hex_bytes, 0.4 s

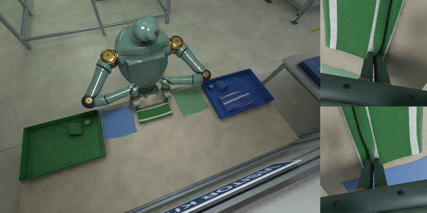R -140 1057 516, 8 96 -27, 30 -28 -91, 5. L 93 1057 596, 9 96 -27, -29 29 91, 5. Base. Camera 1094, 4 89 46, 100 -4 0

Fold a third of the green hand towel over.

7FB7B57ED8EA7F97FED197FC8477DA7117FE800D18800800800
